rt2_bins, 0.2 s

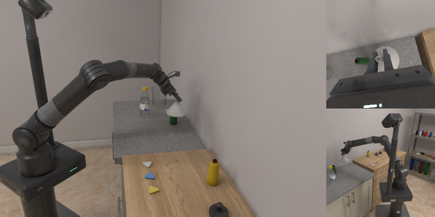R 416 678 1057, 45 48 -75, 73 -68 0, 17. Camera 1120 -534 1579, -51 77 -39, 83 56 3

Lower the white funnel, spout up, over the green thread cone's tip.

0 115 146 128 128 128 134 222
